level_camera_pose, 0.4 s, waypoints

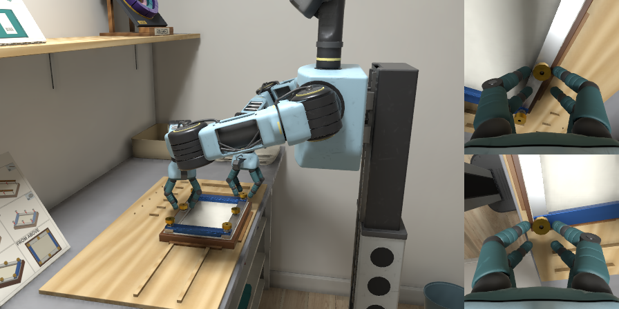R 42 511 1301, 0 100 0, -93 0 36, 31, tips 19 -24 131, 19 23 131, -19 23 131, -19 -23 131. L -148 517 1224, 0 100 -1, -98 0 -18, 32, tips 19 24 131, 19 -24 131, -19 -23 131, -19 23 131. Base. Camera 1403, 0 29 96, 100 0 0
R511628575500600500407500536031t500500500i500500500m500500500r500500500 L463629556500600499402500482032t500500500i500500500m500500500r500500500 B500500500

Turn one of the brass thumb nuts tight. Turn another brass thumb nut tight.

R506628575500600500420500440029t500502500i500498500m500498500r500502500 L460629553500600500463500407029t500497500i500503500m500502501r500498501
